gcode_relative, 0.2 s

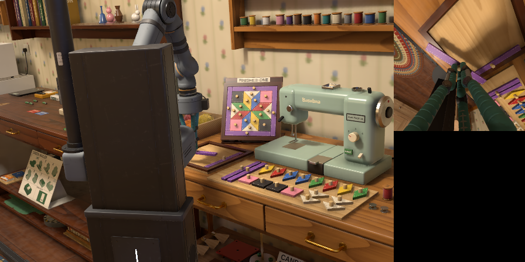R 466 9 832, 0 -1 -100, 88 -48 1, 10. Base. Camera -1140 -462 1376, 93 26 -28, 25 -97 -8

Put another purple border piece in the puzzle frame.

G91 G1 X6.1 Y14.6 Z-0.4 A0.4 B0.4 C-7.9 S1.0
